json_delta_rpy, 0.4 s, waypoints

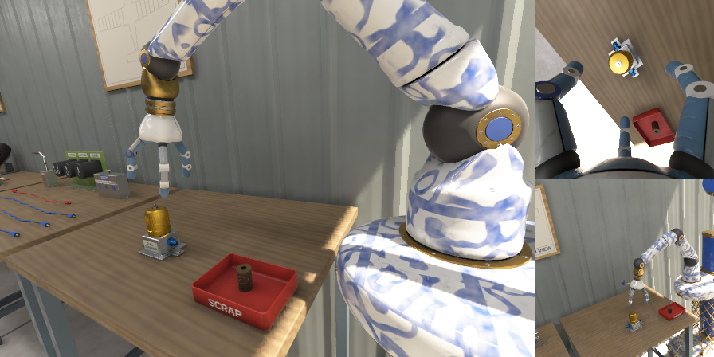R 635 65 1044, 23 2 -97, -88 -42 -22, 124, tips 0 -70 147, 61 35 147, -60 35 147. Base. Camera 131 444 1171, 48 -84 -25, -87 -48 -8

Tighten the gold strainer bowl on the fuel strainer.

{"arm": {"position": {"x": -25.8, "y": -2.8, "z": 22.0}, "rotation": {"roll": -0.6, "pitch": -8.0, "yaw": 5.2}, "grip": 1.00, "thumb": {"thumb_x": 0.0, "thumb_y": -11.1, "thumb_z": -0.1}, "index": {"index_x": 10.5, "index_y": 6.5, "index_z": 0.0}, "middle": {"middle_x": -11.3, "middle_y": 6.7, "middle_z": -0.1}}, "base": {"forward": 0.1, "left": 0.0, "turn_left": 0.0}}
